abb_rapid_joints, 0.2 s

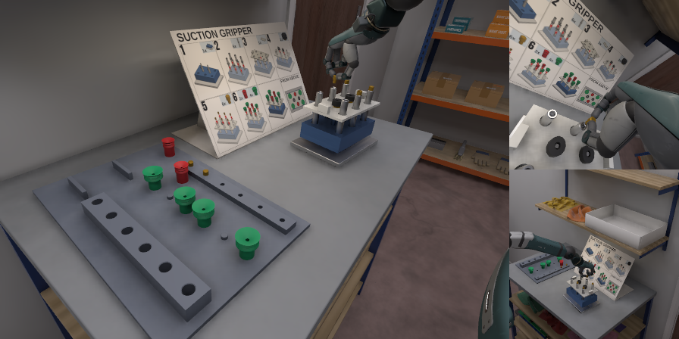R joints 19 11 105 24 0, 593 -168 169, 5 -2 -100, 94 -33 5, 1, tips 18 34 106, 19 56 108, 6 45 63. Torso joints 480. Base. Camera 224 507 365, 57 -62 -54, -71 -70 5
MoveAbsJ [19.0,10.5,105.0,24.4,0.1], vmax, fine, tool0;
g_MoveTo 1.5;
Set_thumb [17.9,34.0,106.3];
Set_index [18.7,56.2,108.1];
Set_middle [6.3,44.7,62.7];
Set_torso [480.0];
Set_base [0.0,0.0,0.0];

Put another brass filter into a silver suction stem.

MoveAbsJ [19.0,10.5,105.3,24.2,0.2], vmax, fine, tool0;
g_MoveTo 0.2;
Set_thumb [18.4,36.4,104.7];
Set_index [19.5,51.5,105.8];
Set_middle [6.3,44.8,62.8];
